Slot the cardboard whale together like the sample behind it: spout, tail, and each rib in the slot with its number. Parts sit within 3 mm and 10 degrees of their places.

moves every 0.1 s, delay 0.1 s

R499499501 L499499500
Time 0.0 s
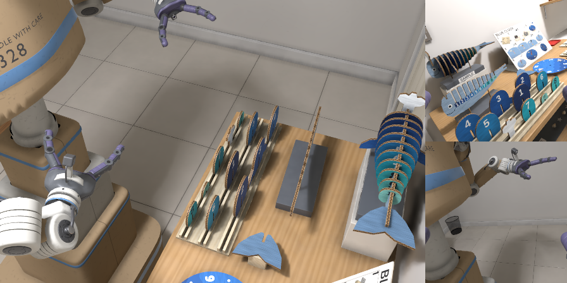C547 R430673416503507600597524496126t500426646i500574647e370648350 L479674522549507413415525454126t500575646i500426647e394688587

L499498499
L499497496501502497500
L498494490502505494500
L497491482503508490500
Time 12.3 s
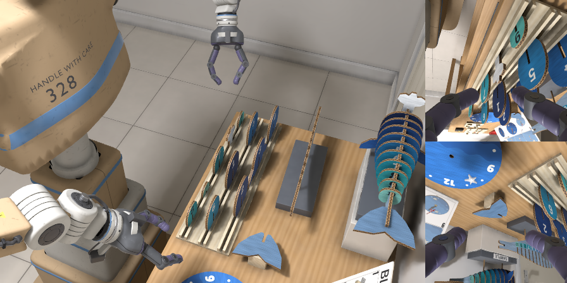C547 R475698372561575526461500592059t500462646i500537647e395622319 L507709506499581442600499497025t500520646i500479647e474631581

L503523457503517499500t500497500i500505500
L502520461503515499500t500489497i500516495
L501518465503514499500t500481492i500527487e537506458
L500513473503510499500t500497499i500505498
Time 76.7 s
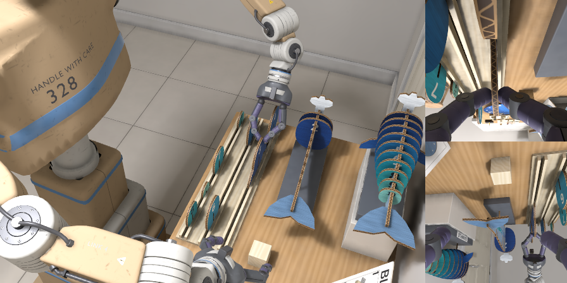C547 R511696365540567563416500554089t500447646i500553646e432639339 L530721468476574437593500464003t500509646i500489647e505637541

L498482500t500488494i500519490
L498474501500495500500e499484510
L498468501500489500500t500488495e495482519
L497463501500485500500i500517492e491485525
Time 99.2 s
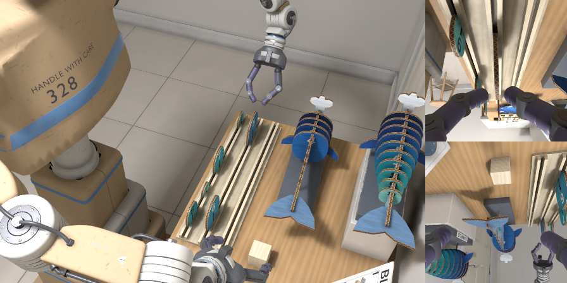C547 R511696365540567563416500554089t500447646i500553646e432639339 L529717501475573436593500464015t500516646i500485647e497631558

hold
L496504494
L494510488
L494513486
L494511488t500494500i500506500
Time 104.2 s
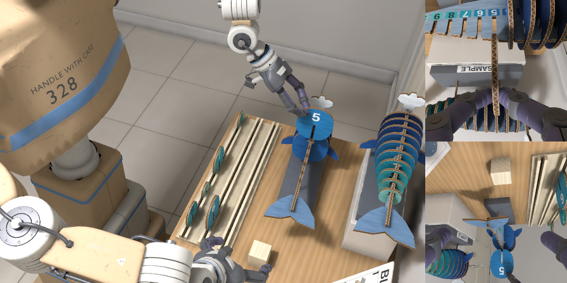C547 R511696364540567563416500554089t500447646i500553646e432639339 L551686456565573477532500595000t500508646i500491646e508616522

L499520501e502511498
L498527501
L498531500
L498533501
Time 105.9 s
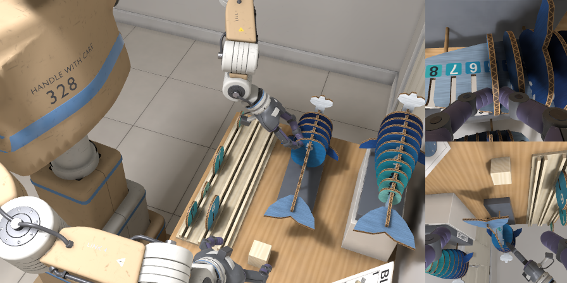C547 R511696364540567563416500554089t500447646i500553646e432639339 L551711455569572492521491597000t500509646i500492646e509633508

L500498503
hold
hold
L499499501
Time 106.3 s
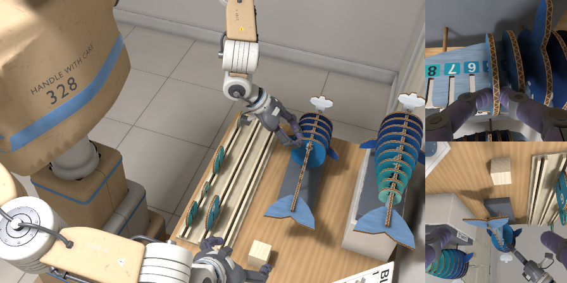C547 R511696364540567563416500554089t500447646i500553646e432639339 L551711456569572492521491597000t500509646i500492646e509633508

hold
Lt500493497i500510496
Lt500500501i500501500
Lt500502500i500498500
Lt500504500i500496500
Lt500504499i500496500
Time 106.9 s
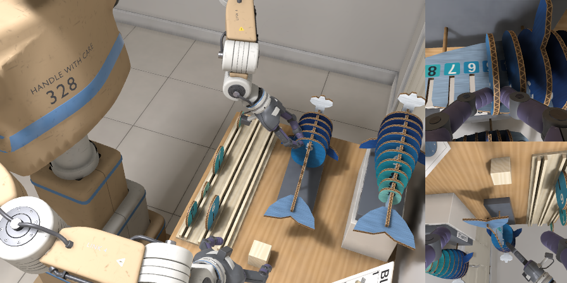C547 R511696364540567563416500554089t500447646i500553646e432639339 L551711456569572492521491597004t500511647i500490647e509633508

hold
Lt500503500
hold
hold
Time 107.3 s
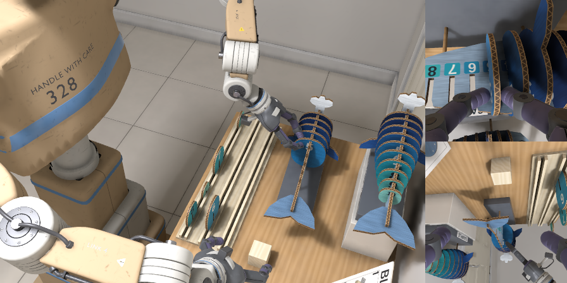C547 R511696364540567563416500554089t500447646i500553646e432639339 L551711456569572492521491597010t500513646i500486647e509633508

Lt500503501
hold
Lt500504501
hold
L496495502
L490489503
L485486502500502500500t500506501i500498500
L480487500500506500500t500502500e500488501
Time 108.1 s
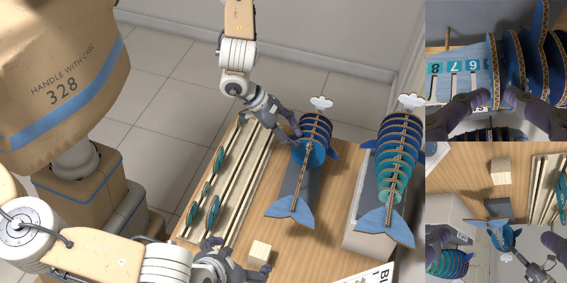C547 R511696364540567563416500554089t500447646i500553646e432639339 L548708456569572491522491597014t500517647i500486647e509631508

L479492497500511501500t500500499e501487507
L481499494500515501500t500498499e503495515
L483503492500517501500e502501520
L483504492499518501500t500499500e503502524
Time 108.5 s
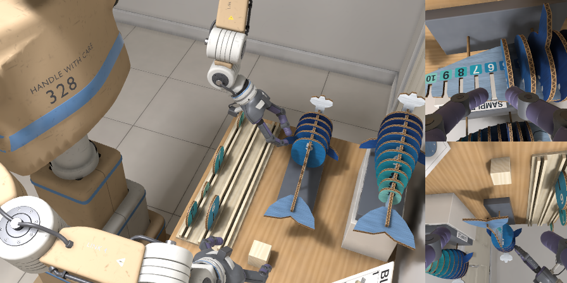C547 R511696364540567563416500554089t500447646i500553646e432639340 L540707453565573477541491591016t500517646i500485647e509628513

L483503492499519501500
L482503492499519501500
L483502492499518502500
L483504492499518502500
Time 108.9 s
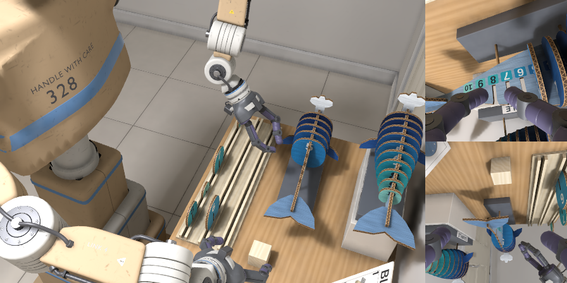C547 R511696364540567563416500554089t500447646i500553646e432639339 L533709448555573461564493577015t500516646i500485647e509629523

L484503492499519501500
L484503491499519501500
L483504491499519501500e498503511
L483504491499519501500
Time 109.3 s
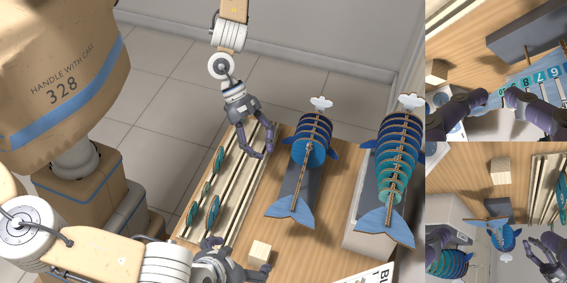C547 R511696365540567563416500554089t500447646i500553646e432639340 L526711444542574447582495557015t500516646i500485647e508631530

L484503491499519501500
L484503492499518501500
L484503492499518501500
L484504491500519501500
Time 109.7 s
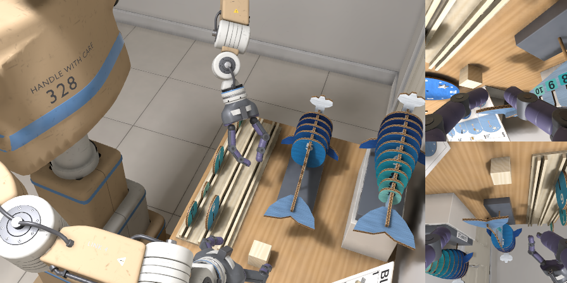C547 R511696365540567563416500554089t500447646i500553646e432639340 L519713439525573437594497533015t500516646i500485647e508632533

L484504491500518501500
L484503491499518501500
L484503491499518501500
L484504491500518501500
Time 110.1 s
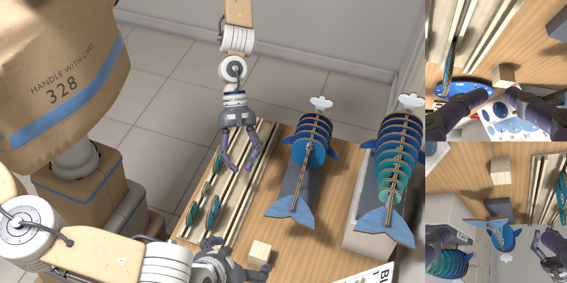C547 R511696365540567563416500554089t500447646i500553646e432639340 L512715435506573432600498506015t500516646i500485647e508634531

L484504490500518501500
L484503490499518501500e502500482
L484503491499518501500
L485503491500517501500
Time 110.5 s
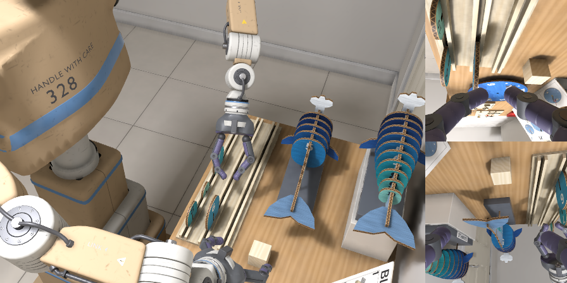C547 R511696364540567563416500554089t500447646i500553646e432639339 L505718431486573433598499479015t500516646i500485647e509634524

L488502493500513501500
L491501495500510500500
L494500498500506500500
hold
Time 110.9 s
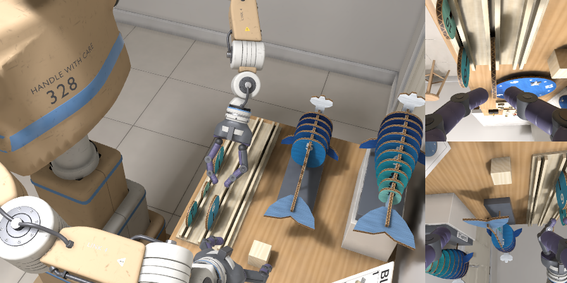C547 R511696364540567563416500554089t500447646i500553646e432639339 L501719428475573436593500464015t500516646i500485647e509634519

hold
hold
L497505495
L495511489
L493512487
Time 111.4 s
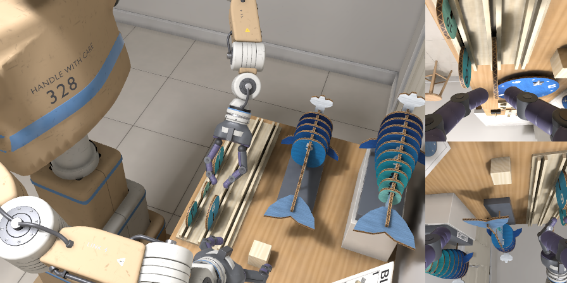C547 R511696364540567563416500554089t500447646i500553646e432639339 L501720426475573436593500464015t500516646i500485647e509636516

L494511489499500500500t500495500i500506500
L496507493
L497503497t500495500
L499501500t500495500i500506499
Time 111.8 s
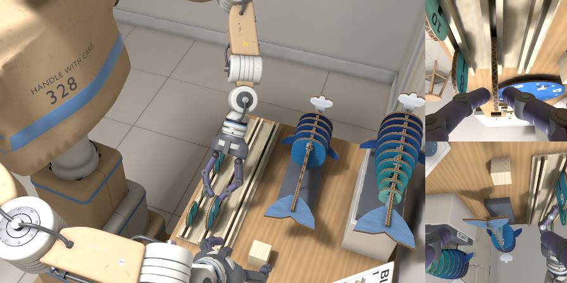C547 R511696364540567563416500554089t500447646i500553646e432639339 L499725422475572435593500464006t500512646i500489647e508640513

Lt500495500i500506500
L499499501t500499500i500502499
Lt500495498i500509496
L499498501t500491495i500516492
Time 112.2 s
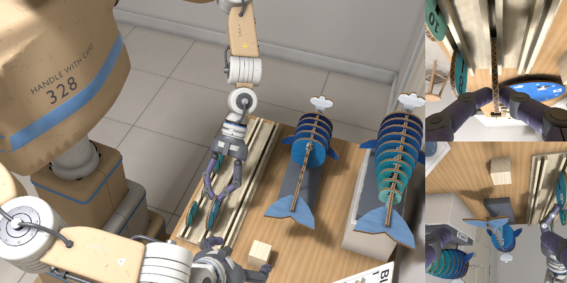C547 R511696364540567563416500554089t500447646i500553646e432639339 L499725422475572435593500464003t500510647i500491647e508640513

L499491501t500487493i500519490
L500483502500499500500
L504480505500494500500i500520490
L510481509500489500500
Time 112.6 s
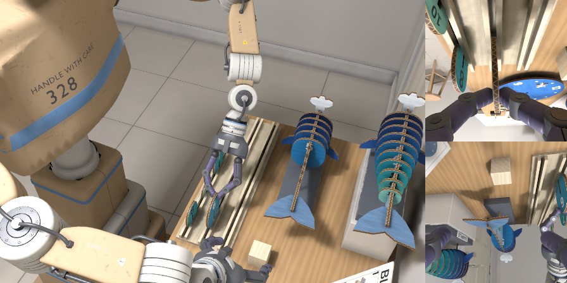C547 R511696364540567563416500554089t500447646i500553646e432639339 L500721422476572435594500466000t500509645i500492646e509637515

L513482513500485500500e501489520
L515482514500483500500e501488519
L516482515500482500500
L516482515500482500500
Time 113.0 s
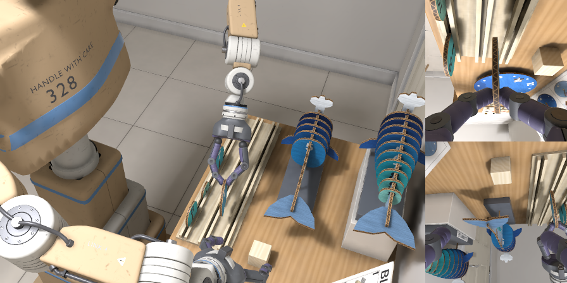C547 R511697365540567563416500554089t500447646i500553646e431640339 L506714428491572431599500488000t500509645i500492646e509632524

L516480513500482500500
L515483514500482500500
L516483514500482500500
L516483514500483500500
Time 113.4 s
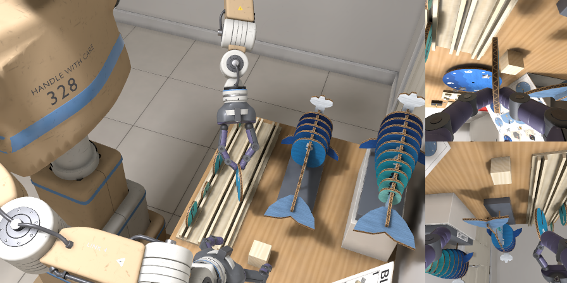C547 R511696364540567563416500554089t500447646i500553646e431639339 L513707434510572431599500515000t500509645i500492646e508628532

L516482513500482499500
L516482513500482499500
L516481513500482500500
L516483513501482500500
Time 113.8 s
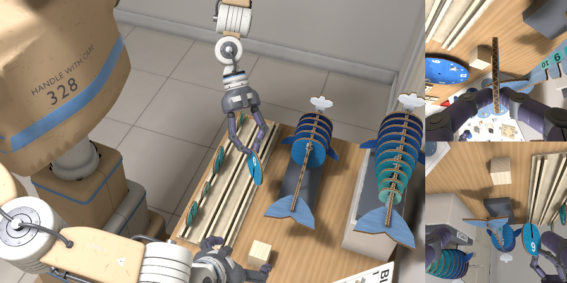C547 R511696365540567563416500554089t500447646i500553646e431640339 L521699440528572436592500540000t500509645i500492646e507624535

L516483513501482500500e500483493
L516482513500482500500e500482491
L515482513500482500500
L515483513500482500500
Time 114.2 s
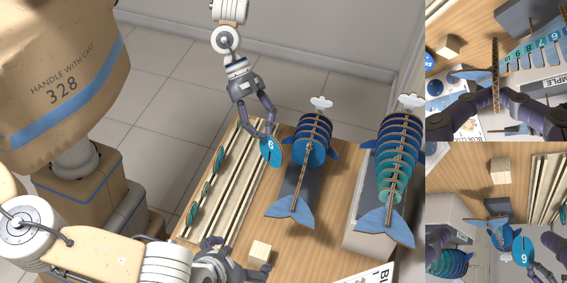C547 R511696365540567563416500554089t500447646i500553646e432639340 L529692446543572446578500563000t500509645i500492646e507616533

L516482513500481500500
L517483512501481500500
L519487508501482500500
L521492504500482500500
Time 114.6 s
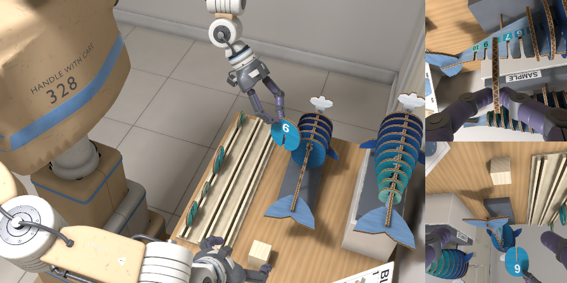C547 R511696365540567563416500554089t500447646i500553646e432639340 L537685451556572460558500581000t500509645i500492646e506610527

L523498499500482499500
L524502495500484499500e500499466
L518504494500488500500e500502472
L512503496500492500500
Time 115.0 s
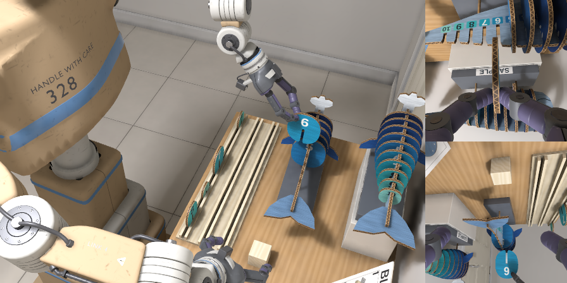C547 R511696364540567563416500554089t500447646i500553646e432639340 L547686451564572474537500593000t500509645i500492646e507609515

L505502498
hold
hold
hold
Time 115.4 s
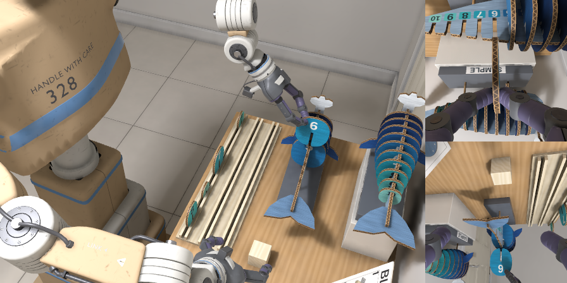C547 R511696364540567563416500554089t500447646i500553646e432639339 L550687450565572478532500595000t500509645i500492646e507610513

L499501501499501499500
L499503501
L499507502499501500500
L499512502
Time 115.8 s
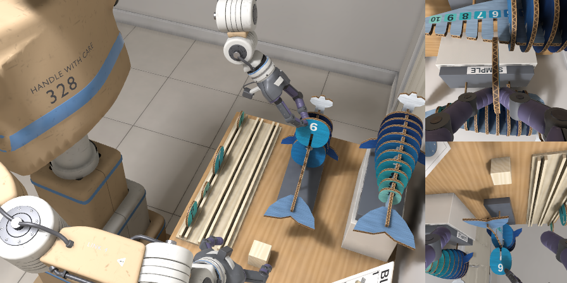C547 R511696364540567563416500554089t500447646i500553646e432639339 L550689450566572476533501594000t500509645i500492646e507611514

L499519501
L499526500
L498530500
L499530501
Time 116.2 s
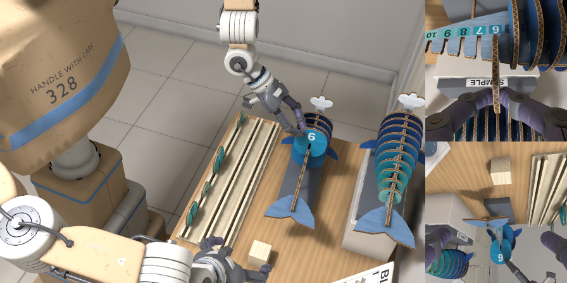C547 R511696364540567563416500554089t500447646i500553646e432639340 L550699450565572476533501594000t500509645i500492646e509619513

L499523501501499499500e500514490
L498516501502497499500e500509482
L498512499504494498500e497511475
L498512499506491498500
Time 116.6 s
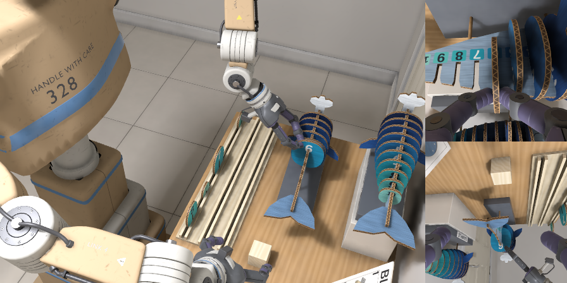C547 R511696364540567563416500554089t500447646i500553646e432639339 L550708450567571481529498596000t500509645i500492646e508624507

L498509499506492498500
L498507500504494498500
L499503501502497499500
hold
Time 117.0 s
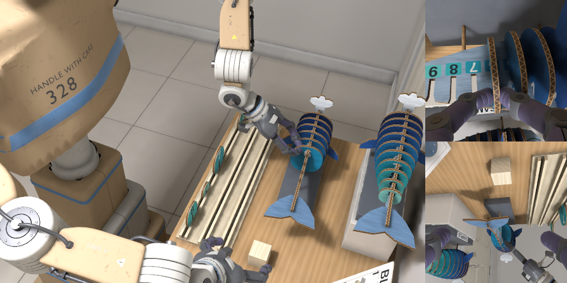C547 R511696364540567563416500554089t500447646i500553646e432639339 L550712449570571492521491597000t500509645i500492646e507628498

hold
Lt500490496i500514494
Lt500497499i500505498
Lt500501500i500499500
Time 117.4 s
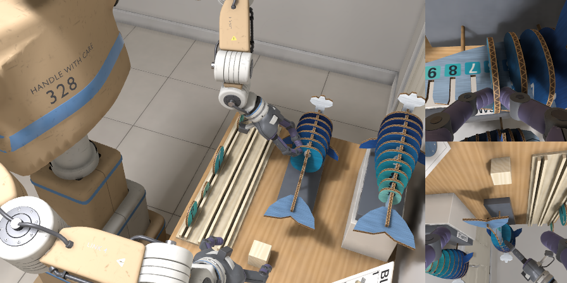C547 R511696364540567563416500554089t500447646i500553646e432639339 L550712449570571492521491597001t500510646i500492646e507628498

Lt500503500i500497500
Lt500503500i500497500
hold
Li500498500
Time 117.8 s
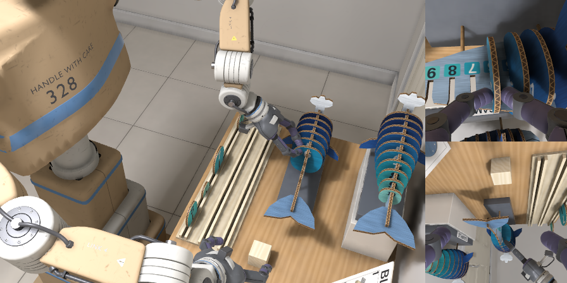C547 R511696364540567563416500554089t500447646i500553646e432639339 L550712449570571492521491597007t500513646i500489646e507628498

Lt500501500
Lt500501499
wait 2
Lt500501500
hold
L498498501
L493493502t500501501
L487487503t500503501i500497500
